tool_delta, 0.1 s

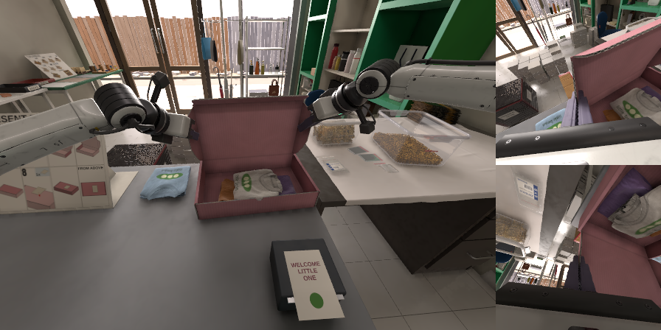R 187 252 565, -29 70 66, -90 3 -43, 2. L -172 258 513, 19 60 77, 96 3 -26, 2. Base. Head -6 36. Camera 1249, 0 59 81, 100 0 0

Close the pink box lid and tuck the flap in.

R501502499503500502501 L500500500503500497501 B500500500
